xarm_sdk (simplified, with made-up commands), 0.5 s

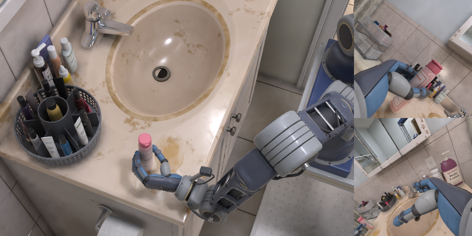R 527 -208 1129, 21 97 -15, 98 -21 -1, 81, tips 13 -10 103, 18 89 104, 3 90 105, -11 90 102. L 621 416 952, 76 -64 13, -63 -77 -8, 28, tips 12 -13 104, 18 -54 105, 3 -54 106, -10 -53 102. Camera 331 892 2070, 20 -46 -86, -93 -38 -1
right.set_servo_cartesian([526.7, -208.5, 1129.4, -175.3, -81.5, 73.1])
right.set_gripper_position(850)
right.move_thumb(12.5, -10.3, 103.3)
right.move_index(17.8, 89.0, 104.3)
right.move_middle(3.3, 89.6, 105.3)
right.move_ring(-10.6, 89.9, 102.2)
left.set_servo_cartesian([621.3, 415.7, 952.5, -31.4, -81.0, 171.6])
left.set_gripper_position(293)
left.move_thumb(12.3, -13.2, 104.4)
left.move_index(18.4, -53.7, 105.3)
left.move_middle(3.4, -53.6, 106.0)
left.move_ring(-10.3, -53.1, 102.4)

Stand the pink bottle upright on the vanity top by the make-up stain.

right.set_servo_cartesian([526.7, -208.6, 1129.3, -175.7, -81.6, 73.5])
left.set_servo_cartesian([619.3, 417.8, 932.0, -21.6, -81.1, 161.8])
left.set_gripper_position(139)
left.move_thumb(11.9, -35.1, 99.5)
left.move_index(17.2, -43.0, 102.2)
left.move_middle(4.0, -45.9, 103.4)
left.move_ring(-10.6, -48.7, 101.0)
